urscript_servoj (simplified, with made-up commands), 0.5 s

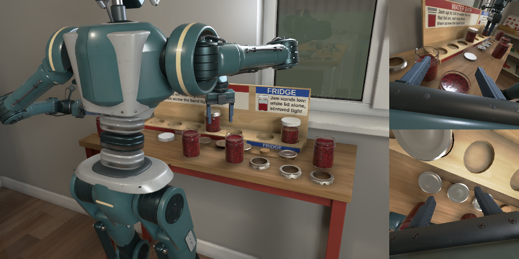R joints 87 30 -103 99 -95 76 -145, 446 -100 107, 0 1 -100, 57 -82 -1, 76. L joints -35 48 31 88 140 -74 79, 334 429 130, 59 -79 -17, -80 -59 -1, 88. Torso joints 474. Base. Camera -656 -590 531, 82 45 -36, 47 -88 -5
right: servoj([1.5156, 0.5271, -1.7984, 1.7284, -1.6539, 1.3199, -2.5312])
right: rq_move(78)
left: servoj([-0.6187, 0.8452, 0.5380, 1.5291, 2.4465, -1.2935, 1.3871])
left: rq_move(50)
set_torso([0.474])
set_base([0.000, 0.000, 0.0000])

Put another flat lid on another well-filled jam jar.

right: servoj([1.4313, 0.5954, -1.8825, 1.7960, -1.7751, 1.2187, -2.7914])
left: servoj([-0.6197, 0.8454, 0.5385, 1.5298, 2.4465, -1.2930, 1.3869])
